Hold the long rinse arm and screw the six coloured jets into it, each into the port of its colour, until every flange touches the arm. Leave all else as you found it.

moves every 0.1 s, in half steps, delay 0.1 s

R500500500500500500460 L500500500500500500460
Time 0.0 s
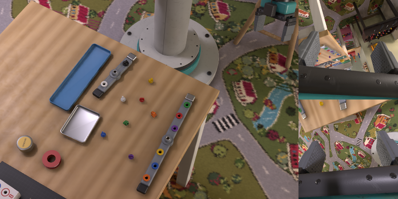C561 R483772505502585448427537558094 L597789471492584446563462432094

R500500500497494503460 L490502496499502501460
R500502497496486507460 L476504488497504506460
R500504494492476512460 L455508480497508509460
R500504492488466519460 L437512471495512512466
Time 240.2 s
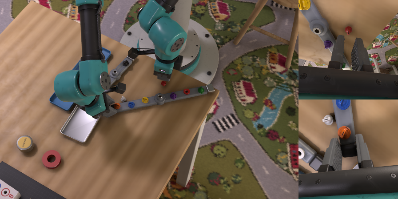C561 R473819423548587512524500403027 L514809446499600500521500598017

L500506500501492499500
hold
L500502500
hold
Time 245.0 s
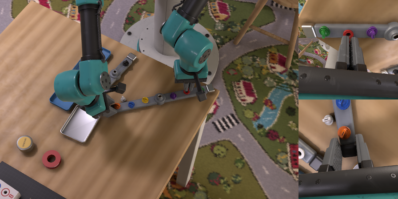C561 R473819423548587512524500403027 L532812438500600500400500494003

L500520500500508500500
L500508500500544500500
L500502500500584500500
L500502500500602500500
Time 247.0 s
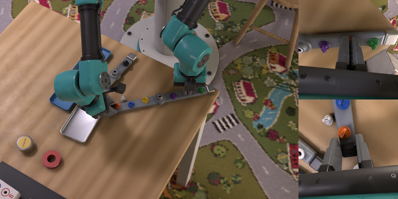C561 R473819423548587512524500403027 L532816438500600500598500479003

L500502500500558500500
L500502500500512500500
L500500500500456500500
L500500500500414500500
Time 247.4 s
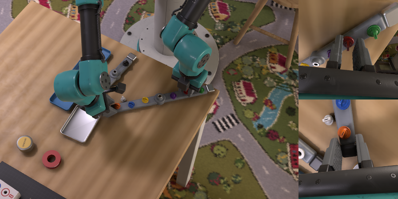C561 R473819423548587512524500403027 L532816438500600500588500452022

L500500500500398500500
L500500500500394500500
L500500500500394500500
L500498500500396500500
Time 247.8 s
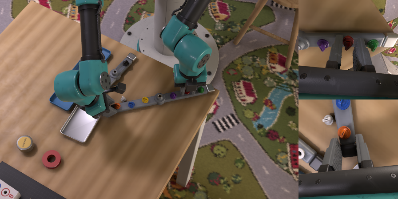C561 R473819423548587512524500403027 L532816438500600500597500526022

L500498500500394500500
L500500500500396500500
L500502500500394500500
L500500500500396500500
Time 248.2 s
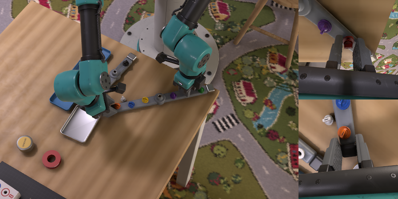C561 R473819423548587512524500403027 L532816438500600500549500587022

L500500500500394500500
L500500500500394500500
L500500500500396500500
L500500500500394500500
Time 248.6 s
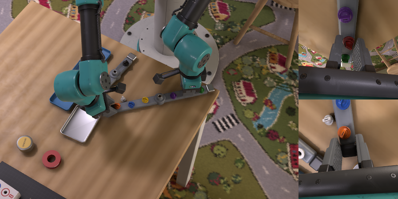C561 R473819423548587512524500403027 L532816438500600500472500596022

L500500500500394500500
L500500500500394500500
L500500500500396500500
L500500500500396500500
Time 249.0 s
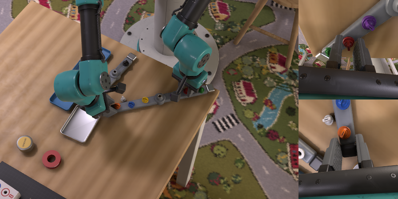C561 R473819423548587512524500403027 L532816438500600500412500547022

L500500500500394500500
L500500500500394500500
L500500500500396500500
L500500500500394500500
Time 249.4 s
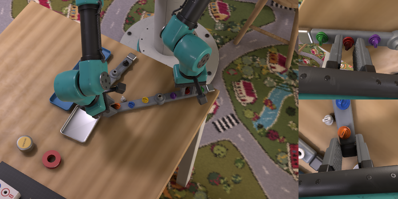C561 R473819423548587512524500403027 L532816438500600500405500469022

L500500500500394500500
L500500500500394500500
L500500500499396501500
L500500500499394501500
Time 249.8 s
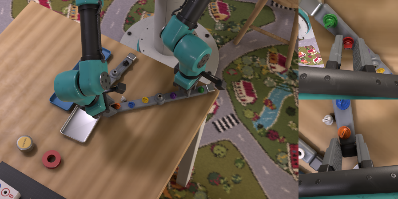C561 R473819423548587512524500403027 L532816438500600500456500410022

L500500500500396500500
L500500500500394500500
L500500500500396500500
L500500500500428500500
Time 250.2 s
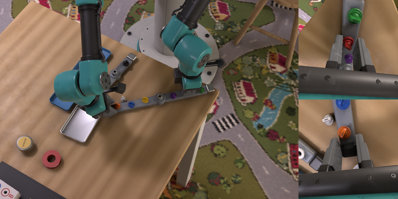C561 R473819423548587512524500403027 L532816438500600500533500406022

L500500500500468500500
hold
hold
L500500500500502500478
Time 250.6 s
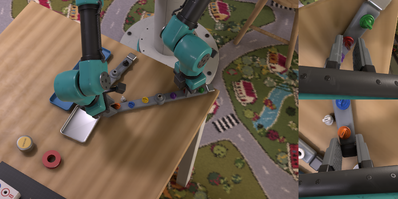C561 R473819423548587512524500403027 L532816438500600500554500416022

hold
hold
hold
hold
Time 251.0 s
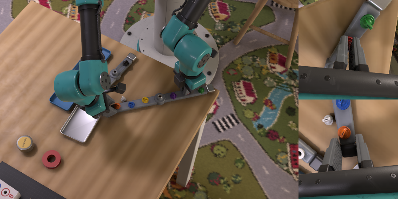C561 R473819423548587512524500403027 L532816438500600500554500416003

hold
hold
L500502500500532500500
L500502500500574500500
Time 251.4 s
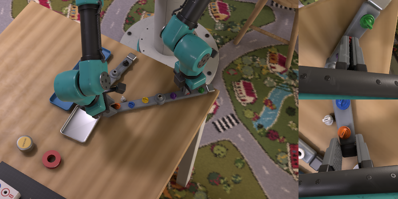C561 R473819423548587512524500403027 L532816438500600500546500411003

L500502500500598500500
L500502500500604500500
L500502500500606500500
L500502500500606500500
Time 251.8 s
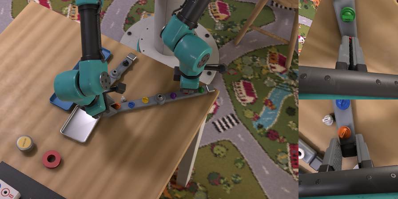C561 R473819423548587512524500403027 L532816438500600500471500404003

L500502500500606500500
L500502500500606500500
L500502500500604500500
L500502500500604500500
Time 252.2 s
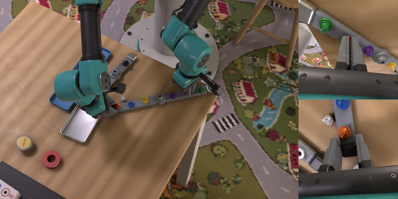C561 R473819423548587512524500403027 L532816438500600500407500463003

L500502500500606500500
L500502500500606500500
L500502500500606500500
L500502500500604500500
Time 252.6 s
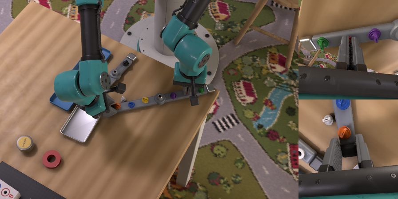C561 R473819423548587512524500403027 L532816438500600500409499541003

L500502500499606499500
L500502500499604499500
L500502500500606500500
L500502500500606500500
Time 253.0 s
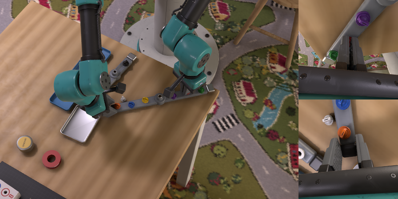C561 R473819423548587512524500403027 L532816438500600500466500594003

L501502499500604500500
L501502499500604500500
L500502500500604500500
L500502500499604499500
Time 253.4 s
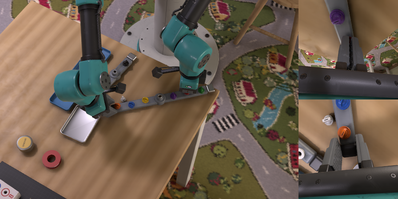C561 R473819423548587512524500403027 L532816438500600500533500594003

L500502500500606500500
L500502500500606500500
L500502500500604500500
L500502500500606500500
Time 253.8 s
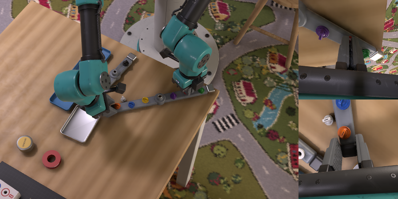C561 R473819423548587512524500403027 L532816438500600500591500542003

L500502500500604500500
L500502500500606500500
L500502500500606500500
L500502500500590500519
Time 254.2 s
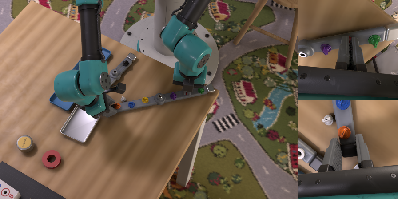C561 R473819423548587512524500403027 L532816438500600500593500464003

L500502500500548500500
L500502500500500500500
L500500500500446500500
L500500500500408500500
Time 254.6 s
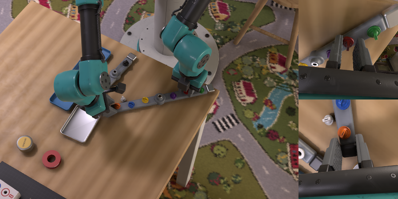C561 R473819423548587512524500403027 L532817438500600500592500461022

L500500500500394500500
L500500500500396500500
L500500500500396500500
L500500500500394500500
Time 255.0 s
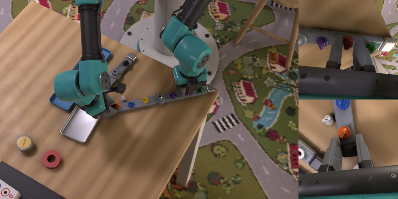C561 R473819423548587512524500403027 L532817438500600500588500548022

L500498500500396500500
L500498500500396500500
L500500500500394500500
L500500500500394500500
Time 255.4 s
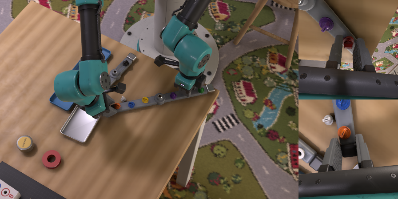C561 R473819423548587512524500403027 L532816438500600500537500593022

L500500500500396500500
L500500500500394500500
L500500500500394500500
L500500500500394500500
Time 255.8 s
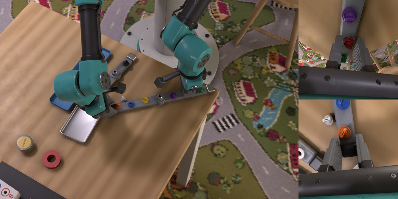C561 R473819423548587512524500403027 L532816438500600500459500591022

L500500500500396500500
L500500500500394500500
L500500500500394500500
L500500500500394500500
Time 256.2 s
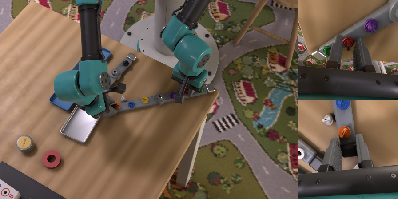C561 R473819423548587512524500403027 L532816438500600500406500534022

L500500500500396500500
L500500500500396500500
L500500500500394500500
L500500500500396500500
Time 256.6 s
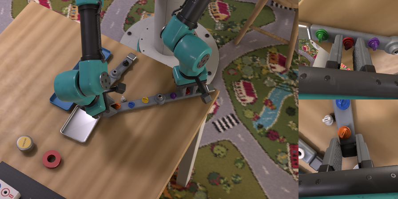C561 R473819423548587512524500403027 L532816438500600500414500449022

L500500500500394500500
L500500500500394500500
L500500500500396500500
L500500500499396501500
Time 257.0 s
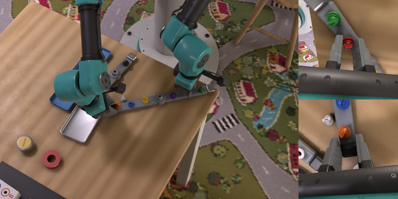C561 R473819423548587512524500403027 L532816438500600500477500403022

L500500500499396501500
L500498500500394500500
L500498500500398500500
L500500500500436500500
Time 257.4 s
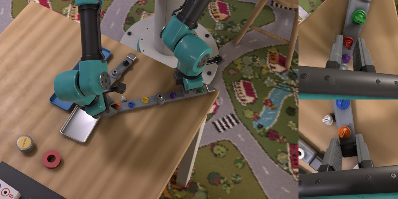C561 R473819423548587512524500403027 L532816438500600500543500410022

L500500500500474500500
hold
L500500500
L500500500500502500478
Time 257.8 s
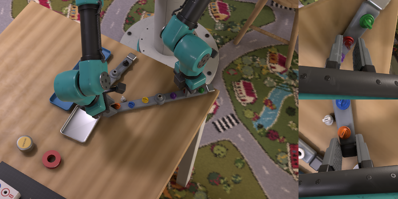C561 R473819423548587512524500403027 L532816438500600500553500415022

hold
L500500500500500500500
hold
L500500500500504500500
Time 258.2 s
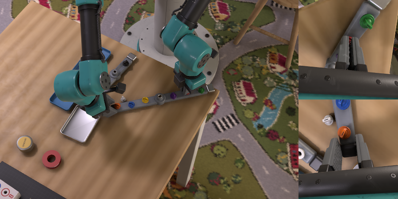C561 R473819423549587512524500403027 L532816438500600500553500415003

L500500500500540500500
L500500500500580500500
L500500500500600500500
L500502500500606500500
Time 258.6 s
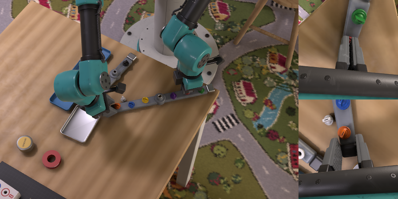C561 R473819423548587512524500403027 L532816438500600500506500400003

L500502500500606500500
L500502500500606500500
L500502500500606500500
L500502500500604500500
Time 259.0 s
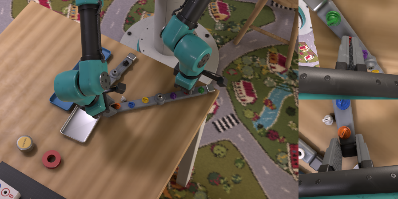C561 R473819423548587512524500403027 L532816438500600500432500426003

L500502500500604500500
L500502500500606500500
L500502500500606500500
L500502500500606500500
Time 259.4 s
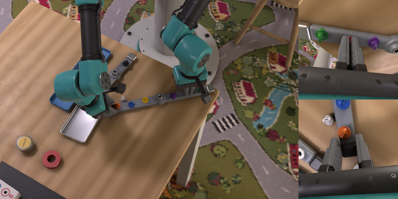C561 R473819423548587512524500403027 L532816438500600500400500496003

L500502500500606500500
L500502500500606500500
L500502500500606500500
L500502500500606500500
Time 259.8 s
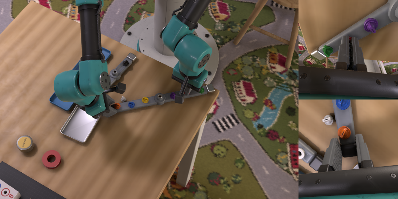C561 R473819423548587512524500403027 L532816438500600500427500569003

L500502500499606499500
L500502500499604499500
L500502500500606500500
L500502500500606500500
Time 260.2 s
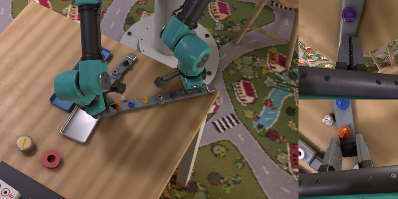C561 R473819423548587512524500403027 L532816438500600500500500600003

L500502500500604500500
L500502500500604500500
L500502500500606500500
L500502500500606500500
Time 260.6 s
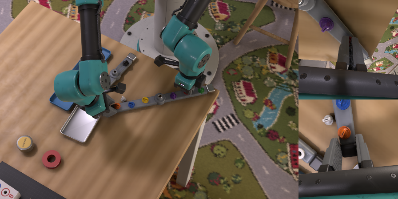C561 R473819423548587512524500403027 L532816438500600500571500571003

L500502500500606500500
L500502500500606500500
L500502500500606500500
L500502500500604500500
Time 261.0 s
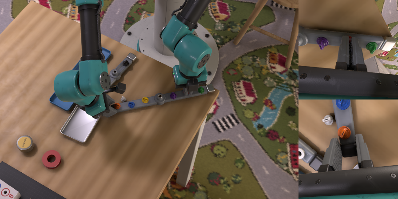C561 R473819423548587512524500403027 L532816438500600500599500488003

L500502500500604500500
L500502500500580500519
L500502500500542500500
L500500500500488500500
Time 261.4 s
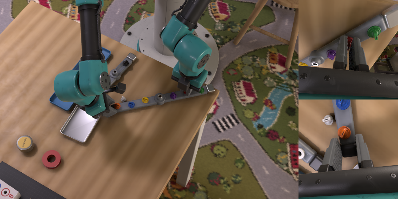C561 R473819423548587512524500403027 L532817438500600500584500446021

L500500500500434500500
L500500500500404500500
L500500500500396500500
L500500500500396500500
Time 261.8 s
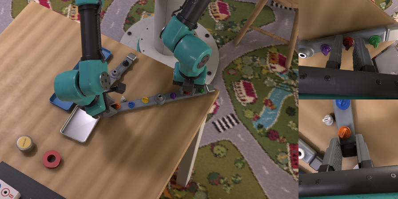C561 R473819423548587512524500403027 L532817438500600500600500504022

L500500500500396500500
L500500500500394500500
L500500500500394500500
L500500500500394500500
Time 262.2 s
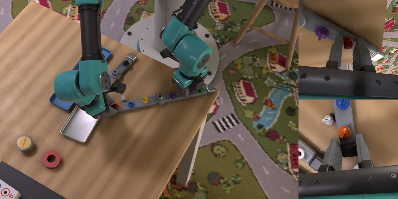C561 R473819423548587512524500403027 L532817438500600500567500574022

L500500500500396500500
L500500500500396500500
L500500500500394500500
L500500500500396500500
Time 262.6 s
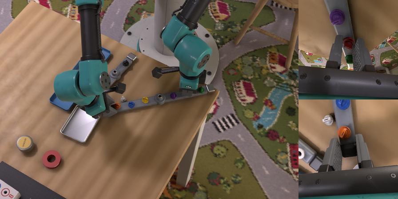C561 R473819423548587512524500403027 L532817438500600500484500599022

L500500500500396500500
L500500500500396500500
L500500500500394500500
L500500500500394500500
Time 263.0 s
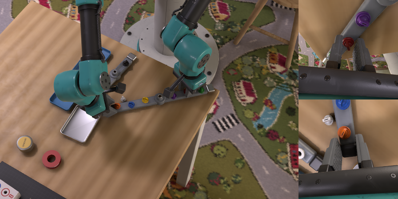C561 R473819423548587512524500403027 L532817438500600500425500566022

L500500500500394500500
L500500500500394500500
L500500500501394501500
L500500500501394501500
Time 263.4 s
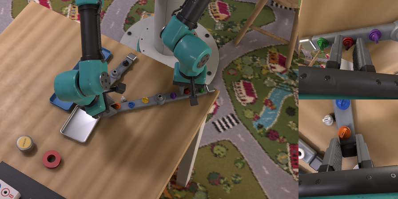C561 R473819423548587512524500403027 L532817438500600500400500491022

L500500500500396500500
L500500500500396500500
L500500500500396500500
L501500499500396500500
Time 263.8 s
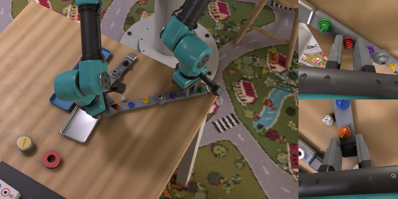C561 R473819423548587512524500403027 L532817438500600500436500423022

L500500500500396500500
L500500500500394500500
L500500500500394500500
L500500500500394500500
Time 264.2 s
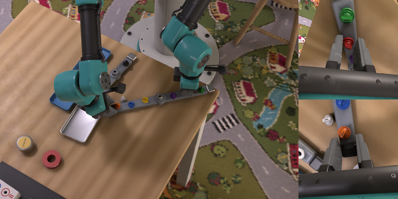C561 R473819423548587512524500403027 L532817438500600500510500400022

L500500500500404500500
L500500500500444500500
L500500500500482500500
hold
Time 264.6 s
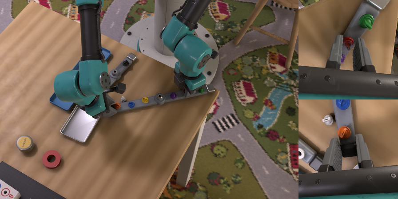C561 R473819423548587512524500403027 L532817438500600500553500415022

L500500500500500500500
L500500500500500500478
hold
hold
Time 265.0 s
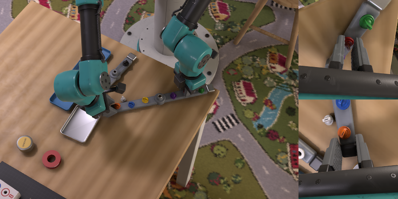C561 R473819423548587512524500403027 L532817438500600500553500415008

hold
hold
hold
L500500500500510500500
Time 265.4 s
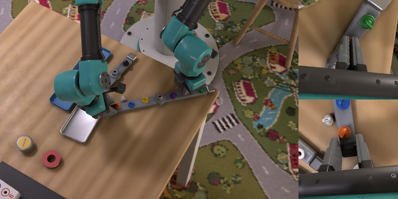C561 R473819423548587512524500403027 L532817438500600500553500415003

L500500500500548500500
L500500500500586500500
L500500500500602500500
L500500500500604500500
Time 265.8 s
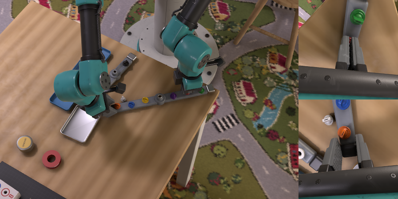C561 R473819423548587512524500403027 L532817438500600500501500400003

L500500500500604500500
L500500500500606500500
L500500500500604500500
L500500500500606500500
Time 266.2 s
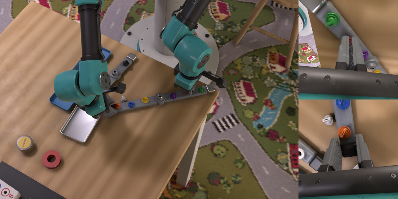C561 R473819423548587512524500403027 L532817438500600500430500429003

L500500500500606500500
L500500500500606500500
L500500500500604500500
L500500500500606500500
